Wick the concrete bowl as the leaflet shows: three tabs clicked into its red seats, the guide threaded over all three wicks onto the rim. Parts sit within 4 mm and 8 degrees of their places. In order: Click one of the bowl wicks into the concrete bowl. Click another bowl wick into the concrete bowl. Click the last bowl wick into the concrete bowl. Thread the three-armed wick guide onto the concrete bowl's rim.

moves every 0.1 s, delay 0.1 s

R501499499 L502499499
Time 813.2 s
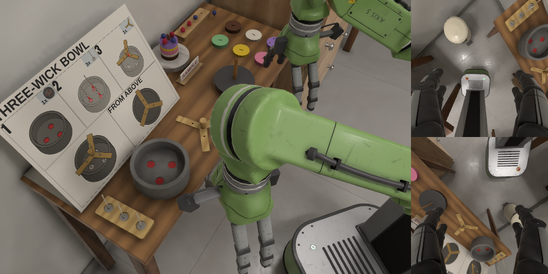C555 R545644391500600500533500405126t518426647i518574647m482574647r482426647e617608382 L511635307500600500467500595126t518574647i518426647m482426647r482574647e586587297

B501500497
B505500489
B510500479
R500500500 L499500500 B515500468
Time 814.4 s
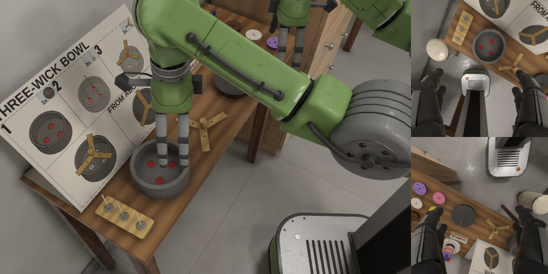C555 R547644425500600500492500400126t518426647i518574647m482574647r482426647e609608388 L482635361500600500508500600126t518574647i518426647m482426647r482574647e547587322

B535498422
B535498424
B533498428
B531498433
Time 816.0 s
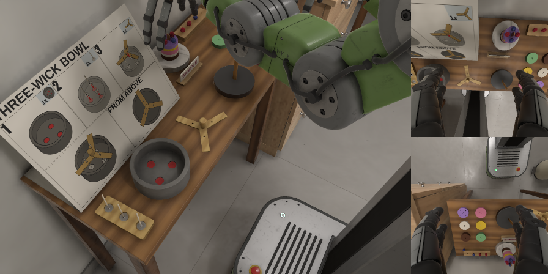C555 R565644458500600500449500414126t518426647i518574647m482574647r482426647e604608397 L479635429500600500551500586126t518574647i518426647m482426647r482574647e520587366

hold
hold
hold
hold
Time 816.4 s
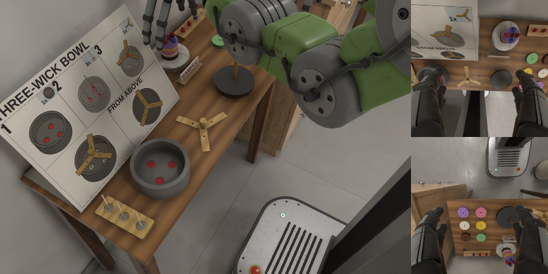C555 R565644458500600500449500414126t518426647i518574647m482574647r482426647e604608397 L479635430500600500551500586126t518574647i518426647m482426647r482574647e520587366

hold
hold
hold
hold
hold
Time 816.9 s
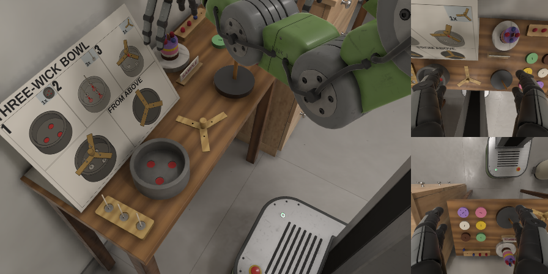C555 R565644458500600500449500414126t518426647i518574647m482574647r482426647e604608397 L479635429500600500551500586126t518574647i518426647m482426647r482574647e520587366

L500500491500495500500t500496500i500504500m500504500r500496500
L499502482500489500500t500490500i500510500m500510500r500490500
L497505472500480500500t500488500i500512500m500512500r500488500
L496507465500471500500t500490500i500511500m500511500r500489500
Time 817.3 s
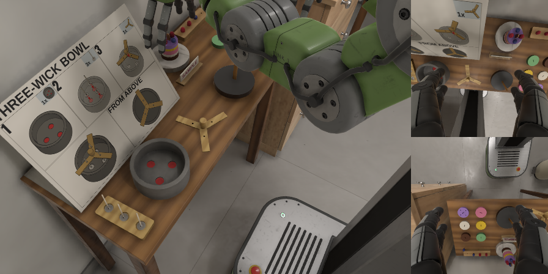C555 R565644458500600500449500414126t518426647i518574647m482574647r482426647e604608397 L478635426500600500544500590123t518570647i518430647m482430647r482570647e520589363

L495508462500464500500t500493500i500511500m500511500r500489500
L494507463500459500500t500494500i500511500m500511500r500489500
L494507466499458499500t500495500i500511500m500511500r500489500
L493507469499458499500t500494500i500511500m500511500r500489500
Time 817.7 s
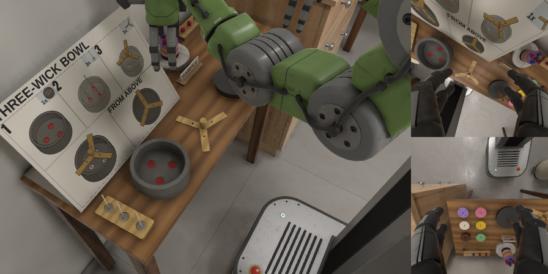C555 R565644458500600500449500414126t518426647i518574647m482574647r482426647e604608397 L476639411500600501493499600098t518558647i518445647m482445647r482555647e522597352

L492507470499458500500t500493499i500511495m500511495r500489495
L491506470499458500500t500492499i500511491m500511491r500489491
L491506470500458500500t500492500i500512486m500512486r500488486e502504484
L491506470500458500500t500491496i500512488m500512488r500488488e502504484
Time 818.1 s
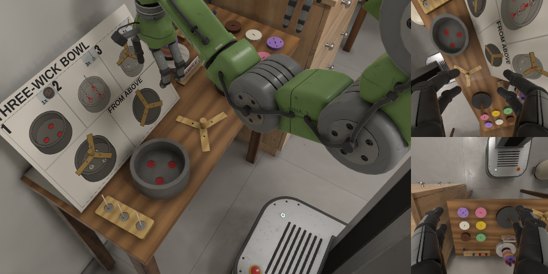C555 R565644458500600500449500414126t518426647i518574647m482574647r482426647e604608397 L473642398500600500434500575075t518550646i518459643m482459643r482541643e523603344

L490506469499458500500t500491493i500511492m500511492r500489492e501506486
L489506468499458499500t500491490i500511497m500511497r500489497e501506486
L488505467500458500500t500488488i500510499m500510499r500490499e501505486
L489506466500458500500t500489491i500511500m500511500r500489500e502505485
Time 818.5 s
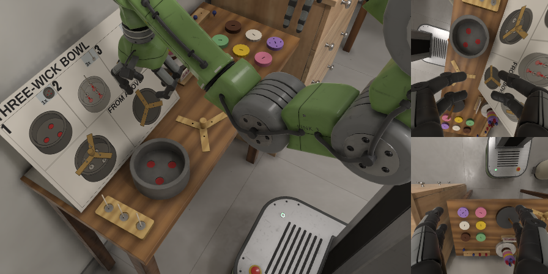C555 R565644458500600500449500414126t518426647i518574647m482574647r482426647e604608397 L468644384500600500402500520049t518538640i518473631m482473631r482527631e525605337

L489507463499459500500t500491495i500505500m500505500r500495500e502505485
L489507460499459500500t500494498i500505500m500505500r500495500
L489507457499459500500t500495500
L489507456500462500500t500493500
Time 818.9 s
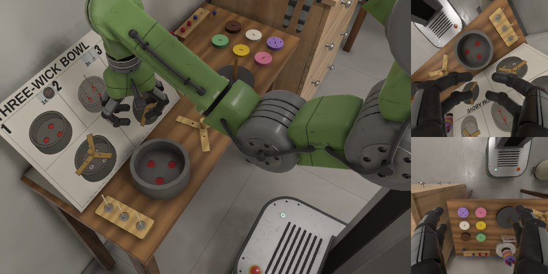C555 R565644458500600500449500414126t518426647i518574647m482574647r482426647e604608397 L462648366500600500413500451027t518525631i518482631m482482631r482518631e526609328

L492507461500469500500t500494500
L494505468499477500500t500494500
L496503476499485500500t500499499i500502499m500502499r500498499
L498502484499491500500t500497498i500507497m500507497r500493497
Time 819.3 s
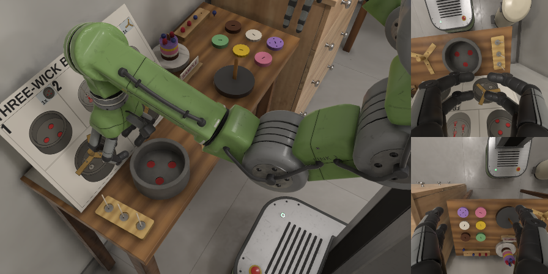C555 R565644458500600500449500414126t518426647i518574647m482574647r482426647e604608397 L459650351500600501440501420019t518519631i518484631m482484631r482516631e527611324

L499501490499495500500t500499499i500501499m500501499r500499499
L499500494500497500500t500498501i500498501m500498501r500502501
L500500497t500499501
Li500498501m500498501r500502501
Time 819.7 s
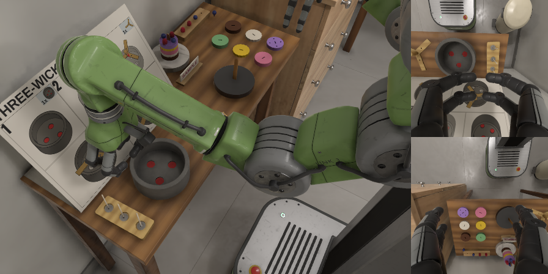C555 R565644458500600500449500414126t518426647i518574647m482574647r482426647e604608397 L458651346500600500448501414015t518517630i518486630m482486630r482514630e527612323

L501500499
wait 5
L502499499
hold
hold
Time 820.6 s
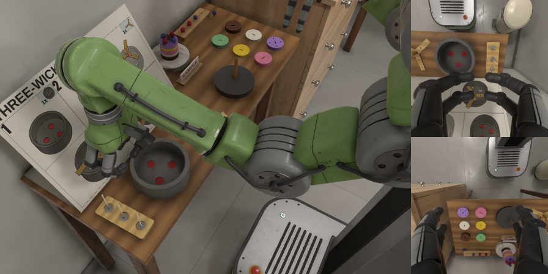C555 R565644458500600500449500414126t518426647i518574647m482574647r482426647e604608397 L458651346500600500448501414016t518516631i518484631m482484631r482516631e527612323

hold
L494503498
L486508496500499500500
L477514494
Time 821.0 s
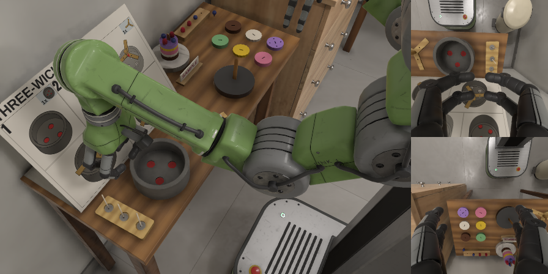C555 R565644458500600500449500414126t518426647i518574647m482574647r482426647e604608397 L456652345500600500449501414016t518516631i518484631m482484631r482516631e527612323

L471520492500498501500
L471525491
L475528492500498501500
L482526495
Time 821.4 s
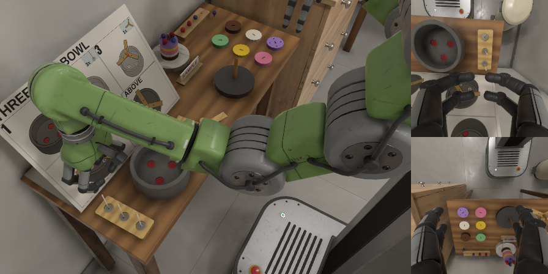C555 R565644458500600500449500414126t518426647i518574647m482574647r482426647e604608397 L444662342501600500451501413016t518516631i518484631m482484631r482516631e518612323

L491522497500499502500
L497517498
L500513499
L500508500
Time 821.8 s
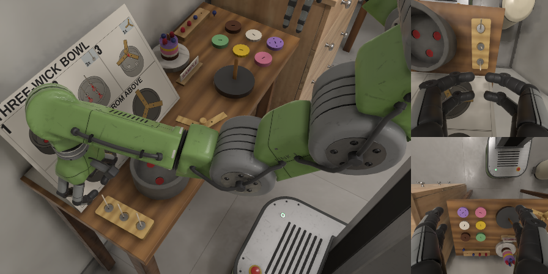C555 R565644458500600500449500414126t518426647i518574647m482574647r482426647e604608397 L439672341500600500452500412016t518516631i518484631m482484631r482516631e514613323

L501505500
hold
L501500499
hold
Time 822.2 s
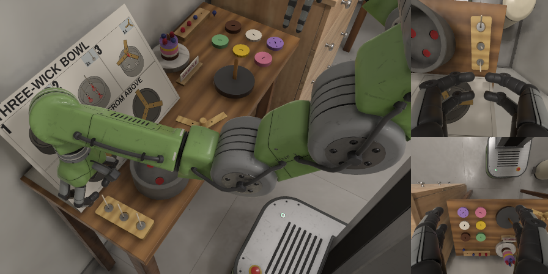C555 R565644458500600500449500414126t518426647i518574647m482574647r482426647e604608397 L439674341500600500452500412016t518516631i518484631m482484631r482516631e515613323

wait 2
L500503499
L499508499
L499513499
L500516499
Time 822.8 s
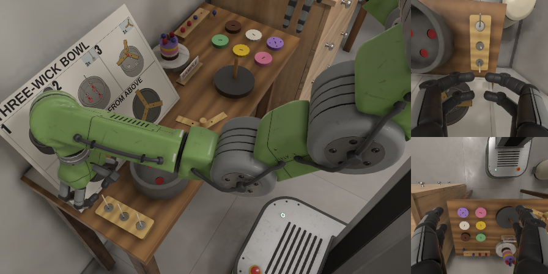C555 R565644458500600500449500414126t518426647i518574647m482574647r482426647e604608397 L439676340500600500452500412016t518516631i518484631m482484631r482516631e514613323

L501514499
L501510499
L501507500
L501504500
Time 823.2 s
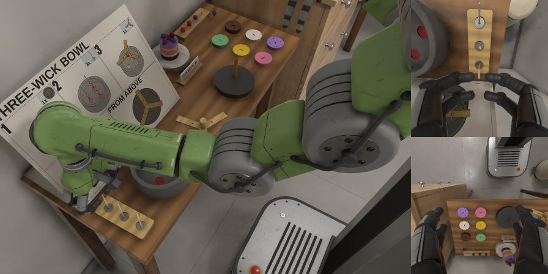C555 R565644458500600500449500414126t518426647i518574647m482574647r482426647e604608397 L439682340500600500452500412016t518516631i518484631m482484631r482516631e514614323

L501501500500500500500
L501500499
hold
hold
hold
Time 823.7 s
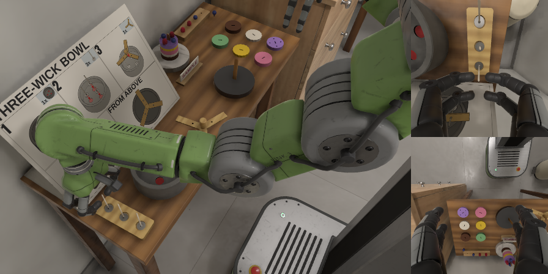C555 R565644458500600500449500414126t518426647i518574647m482574647r482426647e604608397 L439683340500600500452500412016t518516631i518484631m482484631r482516631e514614323

L501500500t500494500i500505500m500505500r500495500
hold
L501500500i500505500m500505500r500495500
Lt500496500i500505500m500505500r500495500
Lt500497500i500505500m500505500r500495500
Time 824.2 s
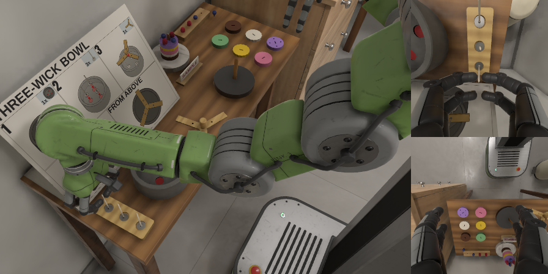C555 R565644458500600500449500414126t518426647i518574647m482574647r482426647e604608397 L439684340500600500452500412005t518510631i518490631m482490631r482510631e514614323

Lt500497500i500505500m500505500r500495500
Lt500501500i500501500m500502500r500498500
L501498500t500501499i500501499m500500499r500500499
L501491500
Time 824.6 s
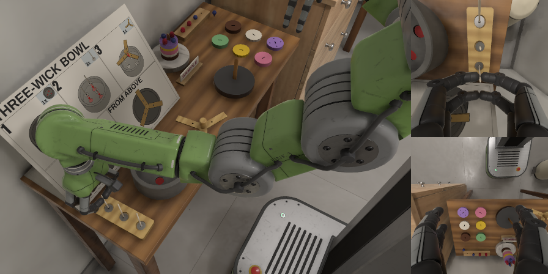C555 R565644458500600500449500414126t518426647i518574647m482574647r482426647e604608397 L439683340500600500452500412002t518509631i518492631m482493631r482507631e514614323

L502481500t500498499i500502499m500501499r500499499
L503470501
L505462503
L513463509t500499500
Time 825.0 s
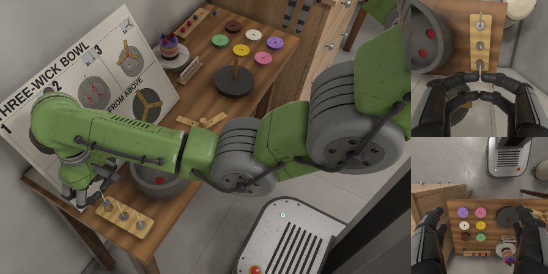C555 R565644458500600500449500414126t518426647i518574647m482574647r482426647e604608397 L439674341499600500452500412000t518509630i518492631m482493630r482507630e515613323

L522471516
L530483523
L536493528
L539498530
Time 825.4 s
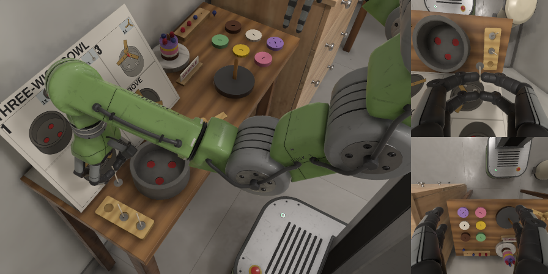C555 R565644458500600500449500414126t518426647i518574647m482574647r482426647e604608397 L450663349499600500452499412000t518509631i518492631m482493630r482507630e521614324

L539500530
L539500529
L537501528
L531503523
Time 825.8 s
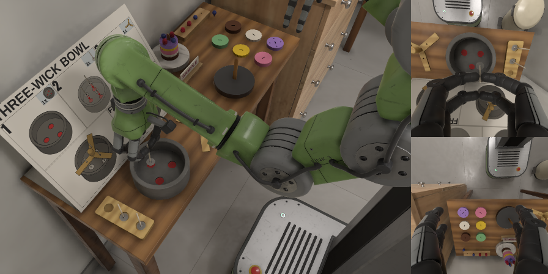C555 R565644458500600500449500414126t518426647i518574647m482574647r482426647e604608397 L468663363499600499452499412000t518509631i518492631m482493630r482507630e533617326

L524506518
L515509511
L507511505
L503508501
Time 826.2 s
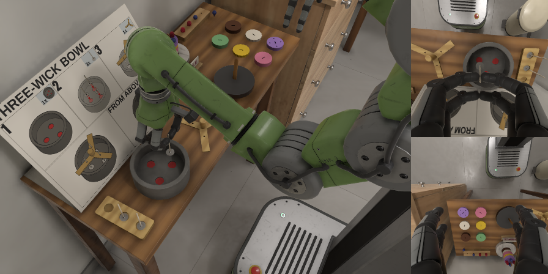C555 R565644458500600500449500414126t518426647i518574647m482574647r482426647e604608397 L475667369500600499452499412000t518509631i518492631m482493630r482507630e537619325

L501505499
hold
L501501500
L501500500
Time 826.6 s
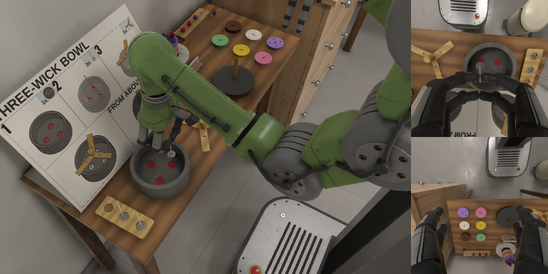C555 R565644458500600500449500414126t518426647i518574647m482574647r482426647e604608397 L475668369500600500452500412000t518509631i518492631m482493630r482507630e537619325

hold
hold
L500504499
L500510499
L500517499
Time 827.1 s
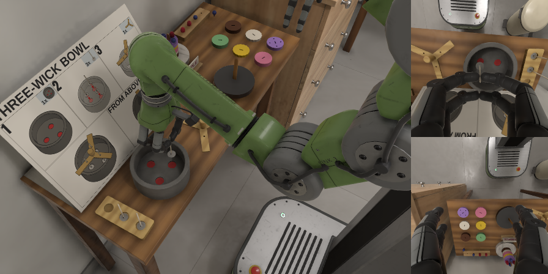C555 R565644458500600500449500414126t518426647i518574647m482574647r482426647e604608397 L475670369500600500452500412000t518509631i518492631m482493630r482507630e537620325

L500521499
L501520499
L501515499
L501509499
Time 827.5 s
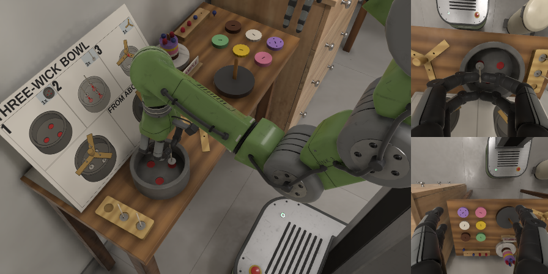C555 R565644458500600500449500414126t518426647i518574647m482574647r482426647e604608397 L475678369500600499452500412000t518509631i518492631m482493630r482507630e538621325

L501506499
hold
hold
L500500499
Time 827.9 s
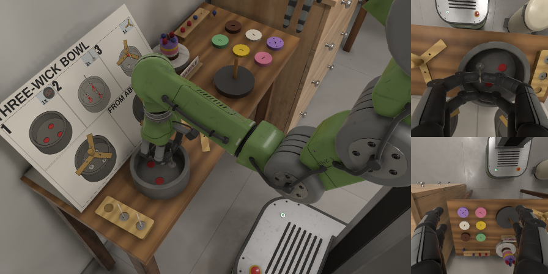C555 R565644458500600500449500414126t518426647i518574647m482574647r482426647e604608397 L475681369500600500452500412000t518509631i518492631m482493630r482507630e538621325

hold
hold
hold
Lt500495497i500507496m500507496r500493496
Lt500490493i500515490m500514491r500486491
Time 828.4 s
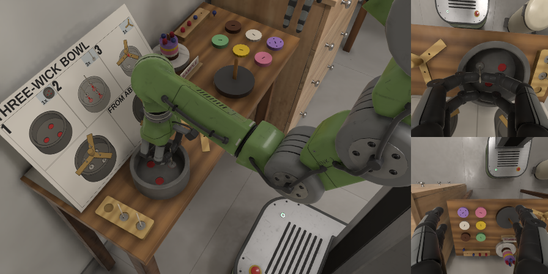C555 R565644458500600500449500414126t518426647i518574647m482574647r482426647e604608397 L475681369500600500452500412000t518508631i518493631m482493630r482507630e538621325

L501501499t500485489i500522483m500521484r500479484
L501503499t500485489i500523482m500522483r500478483
L501504499
L501506499i500523483
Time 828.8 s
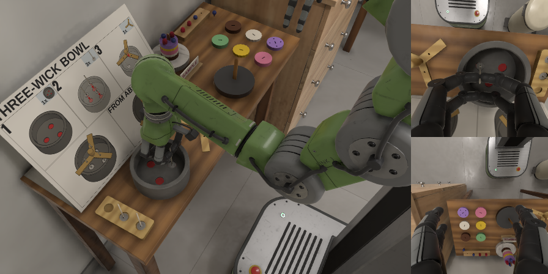C555 R565644458500600500449500414126t518426647i518574647m482574647r482426647e604608397 L475681369500600500452500412000t518507629i518493630m482494629r482506629e538621325

L501508499
L501508498
L501508498
hold
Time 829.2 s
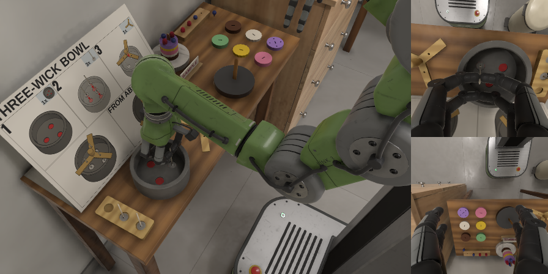C555 R565644458500600500449500414126t518426647i518574647m482574647r482426647e604608397 L475682369500600500452500412000t518507629i518493629m482494629r482506629e537621325

L501508498
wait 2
L501504498t500488493i500519488m500518488r500482488
L501500498t500492496i500514493m500513492r500487492
L501497498t500494497i500510495m500509495r500491495
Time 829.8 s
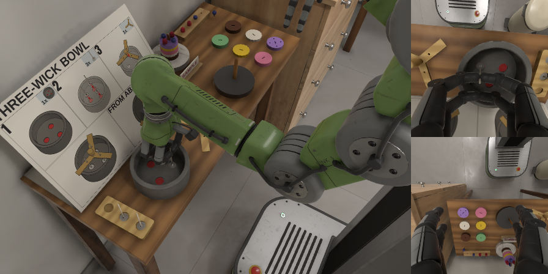C555 R565644458500600500449500414126t518426647i518574647m482574647r482426647e604608397 L475682369500600500452500412000t518507629i518493630m482494630r482506630e537621325

L501495499t500496498i500508496m500507496r500493496
L500494499t500497498i500506497m500505497r500495497
L501493499t500497498i500504497m500504498r500496498
L501494500t500498499i500504498m500503499r500497499
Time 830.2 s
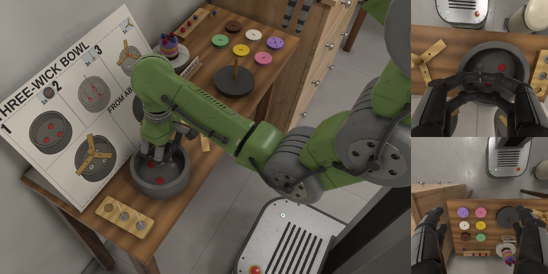C555 R565644458500600500449500414126t518426647i518574647m482574647r482426647e604608397 L475680369500600500452500412000t518508630i518493631m482494630r482506630e538621325

L500496500i500503498m500502499r500498499
L500497500
Lt500498498i500502498m500501499r500499499
hold
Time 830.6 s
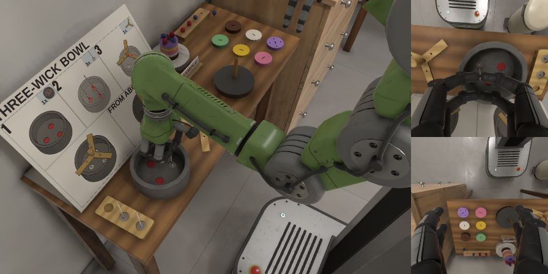C555 R565644458500600500449500414126t518426647i518574647m482574647r482426647e604608397 L475679369500600500452500412000t518508631i518493631m482493630r482507630e538621325

hold
L501493499t500499499i500502499m500501500r500499500
L500486499t500499500i500501500
L497478495500499500500t500501500i500499500m500499500r500501500
L492475488m500499500r500501500
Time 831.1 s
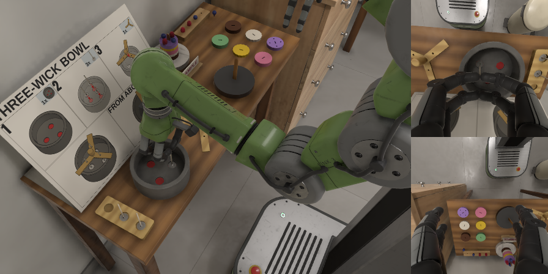C555 R565644458500600500449500414126t518426647i518574647m482574647r482426647e604608397 L475676369500600500452500412000t518508631i518493631m482493631r482507631e538620325

L483481477500497499500t500507500i500492500m500493500r500507500
L475489467500495499500t500507500i500492500m500492500r500508500
L471495461500494500500i500493500
L469499459499494500500m500496500r500504500
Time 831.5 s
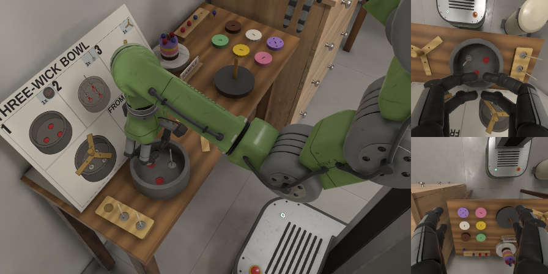C555 R565644458500600500449500414126t518426647i518574647m482574647r482426647e604608397 L468668360500600501456501410010t518513631i518488631m482488631r482512631e535619324

L469500460499494500500
L471501462499494501500
L476504467499496501500
L482507475499497501500
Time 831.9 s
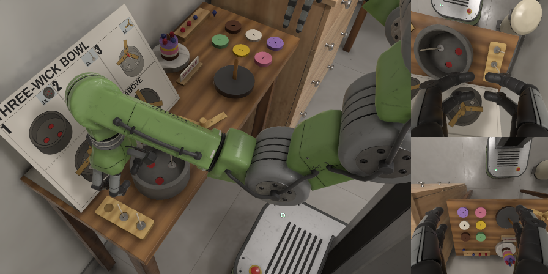C555 R565644458500600500449500414126t518426647i518574647m482574647r482426647e604608397 L454668342500600501464501407016t518516631i518484631m482485631r482516631e527617322

L489510485
L495510493
L499508497500500500500
L501505499
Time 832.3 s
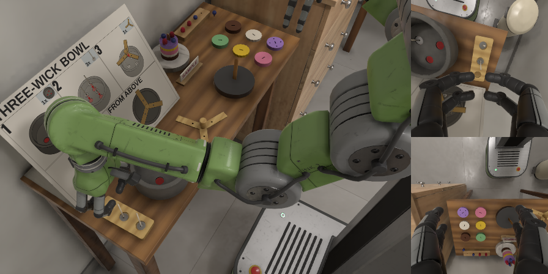C555 R565644458500600500449500414126t518426647i518574647m482574647r482426647e604608397 L448672335500600500467500406016t518516631i518484631m482484631r482516631e524617320

L501503500
L501501500
hold
hold
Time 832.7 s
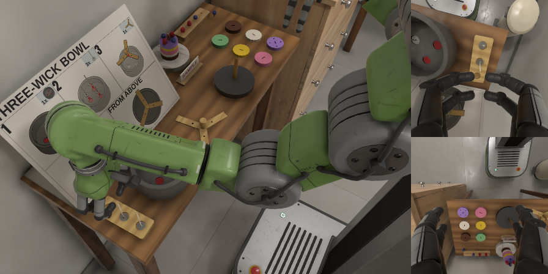C555 R565644458500600500449500414126t518426647i518574647m482574647r482426647e604608397 L448674335500600500467500406016t518516631i518484631m482484631r482516631e523617320

hold
L501503499
L500508498
L500513499
L501515499
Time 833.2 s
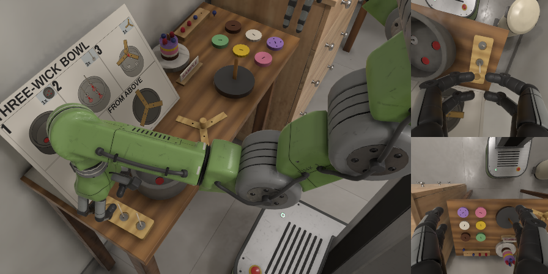C555 R565644458500600500449500414126t518426647i518574647m482574647r482426647e604608397 L448676334500600500467500406016t518516631i518484631m482484631r482516631e523617320

L501513499
L501510500
L501507500
L501504500
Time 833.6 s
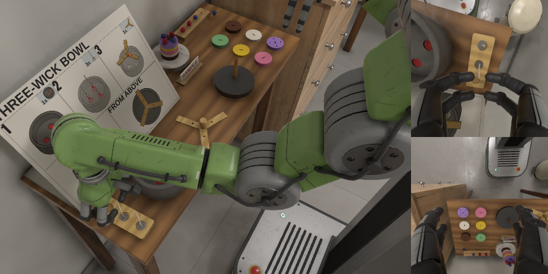C555 R565644458500600500449500414126t518426647i518574647m482574647r482426647e604608397 L448683334501600500467500406016t518516631i518484631m482484631r482516631e523618320

hold
L501500499
L501500499
hold
hold
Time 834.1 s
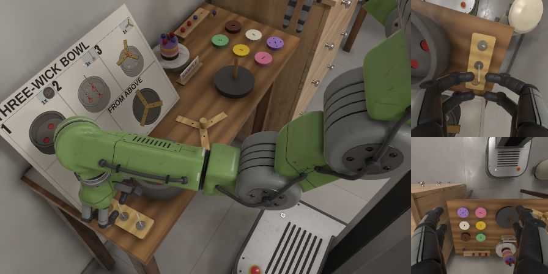C555 R565644458500600500449500414126t518426647i518574647m482574647r482426647e604608397 L448683334500600500467500406016t518516631i518484631m482484631r482516631e524618320

hold
Lt500494500i500505500m500505500r500495500
hold
Li500505500m500505500r500495500
Lt500496500i500506500m500505500r500495500
Lt500497500i500506500m500505500r500495500
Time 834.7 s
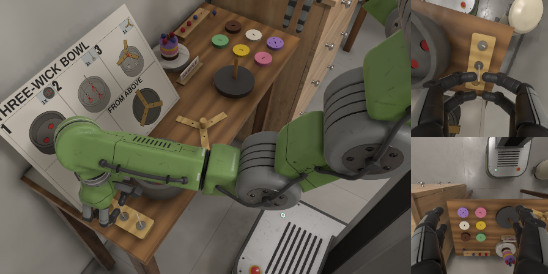C555 R565644458500600500449500414126t518426647i518574647m482574647r482426647e604608397 L448683334500600500467500406006t518510631i518488631m482489631r482511631e524618320

Lt500497500i500506500m500505500r500495500
Lt500501499i500501499m500501499r500499499
Lt500500499i500501498
L501495500
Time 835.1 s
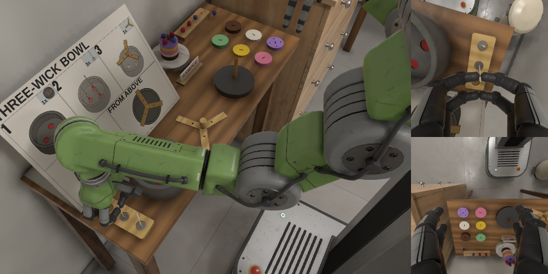C555 R565644458500600500449500414126t518426647i518574647m482574647r482426647e604608397 L448683334500600500467500406000t518509631i518493632m482493631r482507631e524618320

L501488500i500501499m500501499r500499499
L501478500500499500500m500501500r500499500
L502467501500497500500
L506463506500496500500
